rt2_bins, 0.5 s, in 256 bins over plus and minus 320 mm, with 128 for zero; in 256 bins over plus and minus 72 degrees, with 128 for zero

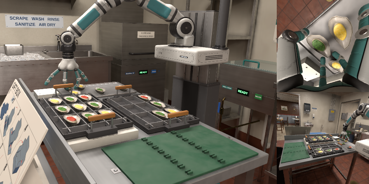R 650 -233 28, 0 0 -100, 10 100 0, 79, tips 0 -69 147, 111 -36 129, 23 32 147, -20 28 147, -111 -36 130. Base. Camera 1187 1079 377, -59 -77 -26, -80 60 3

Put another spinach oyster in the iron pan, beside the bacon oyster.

0 128 128 125 128 128 128 138 128 132 128 128 128 128 127 126 128 129 126 128 128 128 128 128 128 128
